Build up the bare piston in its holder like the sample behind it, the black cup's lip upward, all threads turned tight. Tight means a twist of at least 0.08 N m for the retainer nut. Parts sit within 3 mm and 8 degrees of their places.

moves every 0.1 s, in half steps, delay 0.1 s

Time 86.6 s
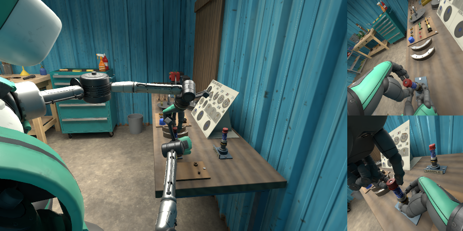C520 R507606436462553576589500545014t515527624i515567625m506545563r490543556l478542550e495594305 L506586438500600500551500414023t516473624i524434625m506434625r490460566l479461559e434536408

L500498500500538500500t499496500i500504500m500505500
L499500501500560500500i500504500m501500500
L497498500500576500500t500498499i500501500m500501499
L499498499499584499500t501492498i499502499m500504498r500499498l500499498e425490543
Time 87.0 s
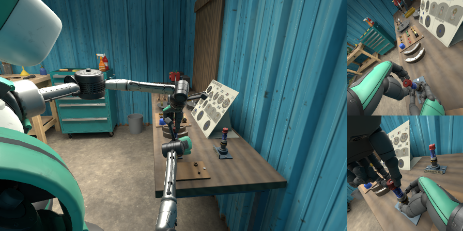C520 R507606436462553576589500545014t515527624i515567625m506545563r490543556l478542550e495594305 L506586438500600500521500402018t515471625i524438626m507436626r490460566l479461559e427534413

L500498500499588499500t501487496i499505498m499507497r500500497l500500497
L500498500499588499500t501487496i499506498r500500497l501500497
L500498500499588499500t500487496i499507498m500507497r500500497l501500497e426504527
L499498501499588499500m500507498r500500497
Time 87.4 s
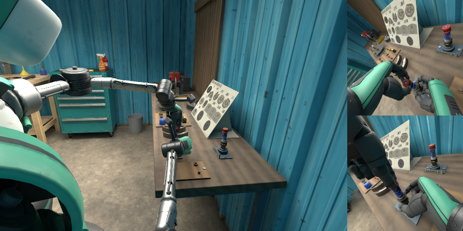C520 R507606436462553576589500545014t515527624i515567625m506545563r490543556l478542550e495594305 L506586438499600500458500409016t516469624i524437625m506438625r490460563l479461556e411533421

L499498501499588499500r500500497l500500498
L500498500499588499500r500500497l500500498e455512510
L501498501499588499500
L500498503499588499500r500499498l500499498
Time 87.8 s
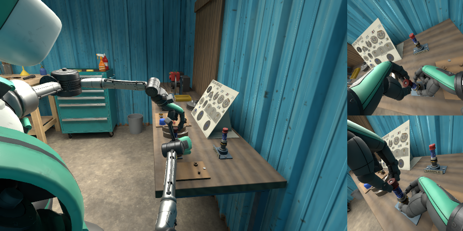C520 R507606436462553576589500545014t515527624i515567625m506545563r490543556l478542550e495594305 L505586438499600500411499454016t516469624i524438625m506438625r490460559l479461554e400535425

L500500503499588499500
L500500503497588497500
L501500501499590499500t499487496r500499499l500499499
L501500499499588499500
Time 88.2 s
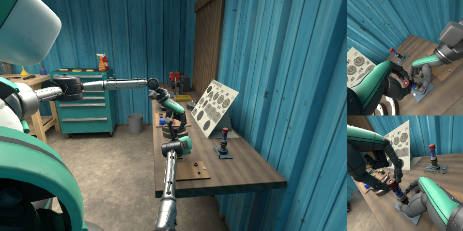C520 R507606436462553576589500545014t515527624i515567625m506545563r490543556l478542550e495594305 L505586438500600500401500517016t516469624i524438625m506438625r490459558l479460552e400540425

L501500499499582499500e575508477
L501500499497572500500r499499499l500499499
L500500497499544501500
Rt500520494
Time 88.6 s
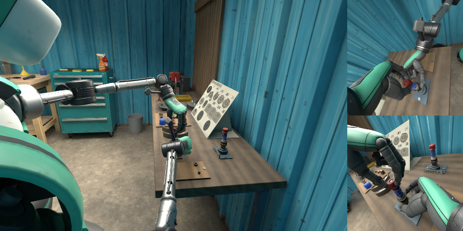C520 R508606436462553576589500545014t516527624i515567625m506545563r490543556l478542550e495594305 L506586438501600500425500566016t516469624i524438625m506438625r490458556l478458551e414543420

hold
L500500500500500500500
hold
hold
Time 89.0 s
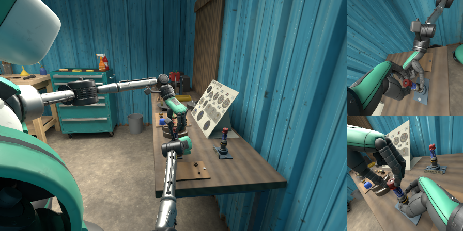C520 R507606436462553576589500545014t515527624i515567625m506545563r490543556l478542550e495594305 L506586438500600500427500568016t516469624i524438625m506438625r490458556l478458551e417543419

L499500499500494500500t499490497i499505499m500505498r500499500
L499500499500486500500t500497499i500502499m500502499
L499500501500464500500t500501500i500499500m500499500r500501500
L500500500501440501500t500501500i500498500r500501500
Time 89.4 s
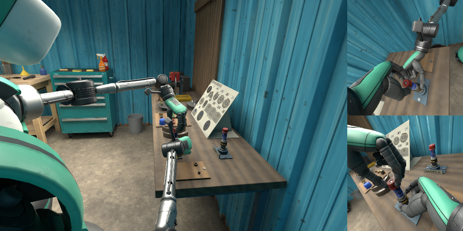C520 R507606436462553576589500545014t515527624i515567625m506545563r490543556l478542550e495594305 L506586438500600500422500562017t515470624i524438625m506438625r490457556l478458551e415543420

L500498500501422501500t500501500i500497500m500498500e429484524
L500496500500414500500t500502500i500497500m500497500
L499498499499412499500t500504500i500496500m500494500r500500501l500501501
L500498497499412499500i500496500r500502503l501503503
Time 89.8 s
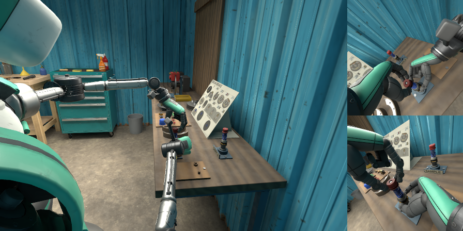C520 R507606436462553576589500545014t515527624i515567625m506545563r490543556l478542550e495595305 L506586438500600500400500502024t515474624i524434625m506434625r490458556l478458551e399539425

L500498497500410500500t500502500r500501506l500501504e492466500
L501498499500410500500r500501504l500501503
L501498499500410500500l501501505
L503500500501408501500r500500502e543482488
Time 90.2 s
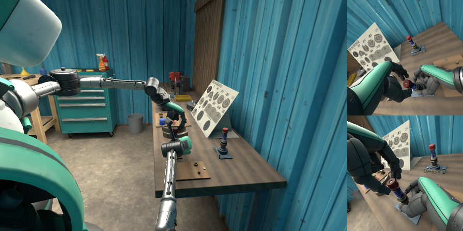C520 R507606436462553576589500545014t515527624i515567625m506545563r490543556l478542550e495594305 L506586438500600500415500448029t515475624i524431625m506431625r490460561l478460555e399534425

L503500500501408501500r500500502l501500504
L501498499501410501500r500500502l500500502e567484477
L500500500501410501500r500500502
L500498500500410503500r500500502
